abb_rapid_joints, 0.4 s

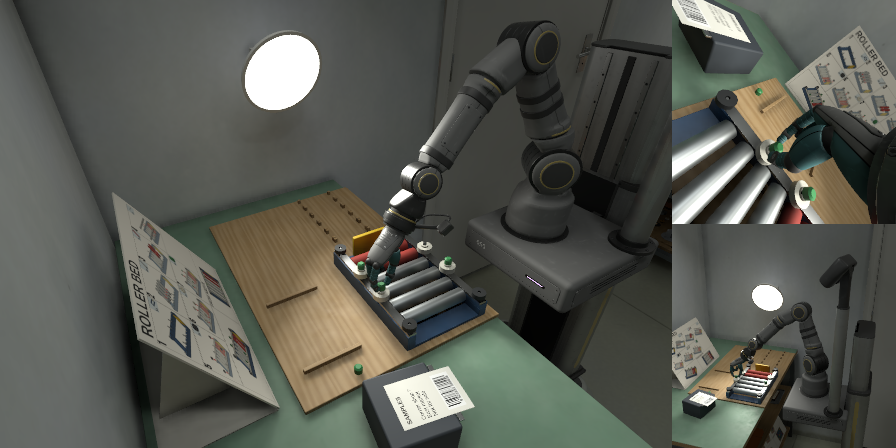R joints 38 17 34 124 10 7 -27, 490 -4 88, 0 0 -100, 99 17 0, 7, tips 13 26 104, 14 54 105, 6 38 52. Torso joints 476. Base. Camera 849 507 647, -38 -74 -55, -88 48 -4
MoveAbsJ [38.0,16.7,34.2,123.8,10.5,6.8,-27.5], vmax, fine, tool0;
g_MoveTo 7.1;
Set_thumb [13.1,26.4,104.2];
Set_index [13.8,54.3,105.2];
Set_middle [5.6,37.9,52.2];
Set_torso [476.2];
Set_base [0.0,0.0,0.0];

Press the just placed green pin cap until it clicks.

MoveAbsJ [46.9,12.7,42.0,126.4,15.1,8.9,-32.0], vmax, fine, tool0;
g_MoveTo 10.7;
Set_thumb [13.1,23.1,104.3];
Set_index [12.8,56.0,105.1];
Set_middle [5.6,36.9,57.2];
